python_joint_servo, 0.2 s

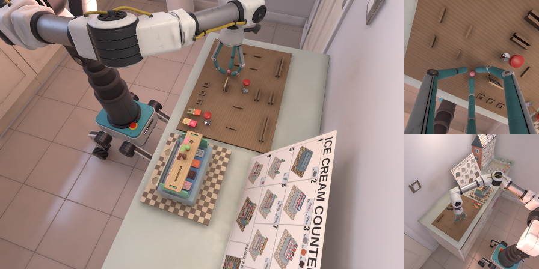R joints 106 7 -108 70 -74 78 -35, 579 98 894, 1 0 -100, 8 -100 0, 25, tips 0 -19 199, 16 9 199, -17 10 199. Torso joints 296. Base. Camera 776 -541 1615, -22 43 -88, 92 40 -4
arm.servo_j([1.846, 0.125, -1.887, 1.219, -1.293, 1.364, -0.611])
arm.gripper.move(0.025)
arm.move_thumb(0.000, -0.019, 0.199)
arm.move_index(0.016, 0.009, 0.199)
arm.move_middle(-0.017, 0.010, 0.199)
torso.move(0.296)
base.move(0.000, 0.000, 0.000)

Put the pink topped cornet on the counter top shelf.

arm.gripper.move(0.014)
arm.move_thumb(0.000, -0.012, 0.199)
arm.move_index(0.009, 0.005, 0.199)
arm.move_middle(-0.010, 0.006, 0.199)
